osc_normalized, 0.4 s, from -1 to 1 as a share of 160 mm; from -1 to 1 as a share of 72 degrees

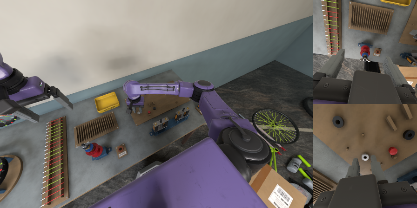R 491 -89 35, 0 1 -100, -47 -88 0, 29. L 443 201 312, 0 0 -100, 0 -100 0, 94. Base. Head -27 55. Camera 115 -33 620, 52 -26 -82, -45 -89 0

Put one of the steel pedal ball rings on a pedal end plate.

[0.004, -0.007, -0.108, 0.000, 0.000, 0.000, 0.38, 0.000, 0.000, 0.000, 0.000, 0.000, 0.000, -1.00, 0.000, 0.000, 0.000, 0.000, 0.000]
